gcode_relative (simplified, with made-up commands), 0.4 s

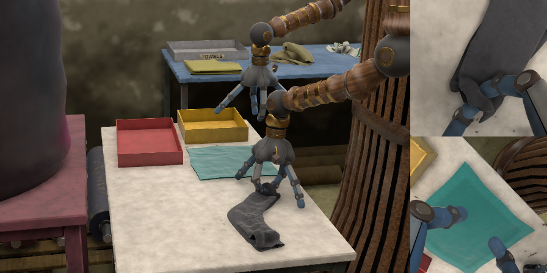R 246 -329 161, 0 0 -100, 2 100 0, 49, tips 0 -35 179, 146 0 157, 0 34 178, -146 0 157. L 300 -2 15, 10 6 -99, 86 50 11, 0, tips 0 15 170, 132 0 167, 0 -4 163, -132 0 169. Base. Camera 815 1563 808, -18 -92 -35, -98 19 1

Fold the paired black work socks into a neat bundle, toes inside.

T1 G91 G1 X0.0 Y0.0 Z0.0 A0.0 B0.0 C0.0 S49.5
T2 G91 G1 X5.2 Y3.1 Z0.3 A0.8 B-1.6 C-0.1 S0.0
T2 M100 (thumb) 0.0 -0.1 6.1
T2 M100 (index) -9.0 0.0 5.7
T2 M100 (middle) 0.0 -4.5 8.9
T2 M100 (ring) 9.9 0.0 5.4
